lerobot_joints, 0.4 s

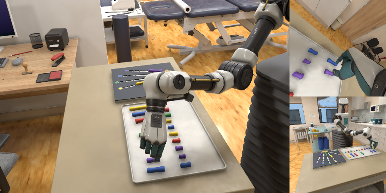R joints 48 -12 65 16 -81 -57, 649 -53 854, 15 -9 -99, 47 88 -1, 12, tips 15 28 124, 15 65 125, 7 44 74, -10 41 65, -21 39 60. Torso joints 320. Base. Camera 957 502 1458, -39 -76 -52, -87 48 -6
{"j1.pos": 48.0, "j2.pos": -12.0, "j3.pos": 64.6, "j4.pos": 16.3, "j5.pos": -81.3, "j6.pos": -57.3, "grip.pos": 12, "thumb_x.pos": 14.7, "thumb_y.pos": 28.0, "thumb_z.pos": 124.2, "index_x.pos": 15.3, "index_y.pos": 65.4, "index_z.pos": 125.4, "middle_x.pos": 6.6, "middle_y.pos": 43.9, "middle_z.pos": 74.0, "ring_x.pos": -10.1, "ring_y.pos": 40.5, "ring_z.pos": 65.5, "little_x.pos": -21.2, "little_y.pos": 39.2, "little_z.pos": 59.8, "t1.pos": 320.5, "forward.pos": 0.0, "left.pos": 0.0, "turn_left.pos": 0.0}

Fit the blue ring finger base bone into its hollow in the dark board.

{"j1.pos": 50.7, "j2.pos": -13.0, "j3.pos": 54.5, "j4.pos": 16.6, "j5.pos": -74.0, "j6.pos": -59.5, "grip.pos": 12, "thumb_x.pos": 14.6, "thumb_y.pos": 28.0, "thumb_z.pos": 124.2, "index_x.pos": 14.8, "index_y.pos": 65.9, "index_z.pos": 125.4, "middle_x.pos": 6.5, "middle_y.pos": 44.0, "middle_z.pos": 74.2, "ring_x.pos": -10.1, "ring_y.pos": 40.6, "ring_z.pos": 65.3, "little_x.pos": -20.8, "little_y.pos": 39.3, "little_z.pos": 59.8, "t1.pos": 320.4, "forward.pos": 0.0, "left.pos": 0.1, "turn_left.pos": 0.0}
